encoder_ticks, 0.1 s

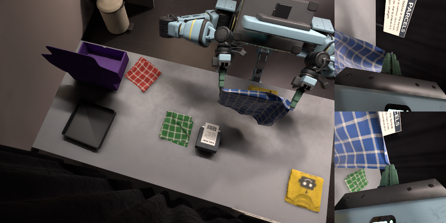R joints 151 52 -74 123 -117 77 -26, 543 -176 1190, 92 21 -34, 34 7 94, 1. L joints 149 46 -75 125 58 -81 -19, 543 140 1166, 92 -20 -35, 34 -6 94, 3. Torso joints 296. Base. Camera 1002 -245 2142, -28 -12 -95, -28 96 -4
3770,2636,1204,3452,720,2928,1749,1,3740,2570,1195,3475,2705,1125,1832,3,296,0,0,2048

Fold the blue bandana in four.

3769,2637,1204,3452,720,2928,1748,0,3740,2569,1195,3475,2705,1124,1833,5,296,-3,-33,2049
